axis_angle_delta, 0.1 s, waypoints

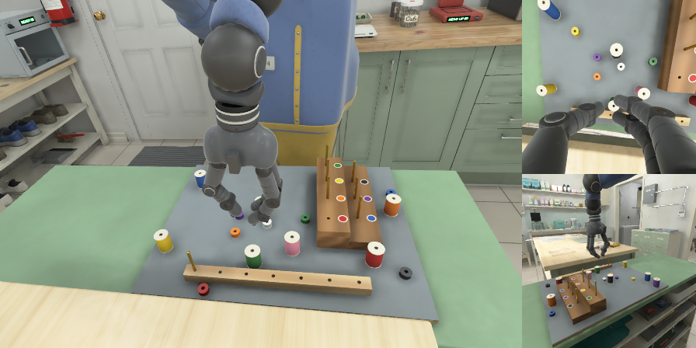R 734 91 141, -3 -8 -100, -18 98 -8, 13, tips 0 -19 176, 15 17 178, -15 17 178. Camera 1080 272 509, -73 -30 -61, -32 94 -9

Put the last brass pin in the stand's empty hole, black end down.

position: 5.1 -5.1 -1.1; rotation: 0.95 0.30 -0.08 4.5; gripper: 1.2; thumb: 0.0 0.0 0.0; index: 0.0 0.0 0.0; middle: 0.0 0.0 0.0
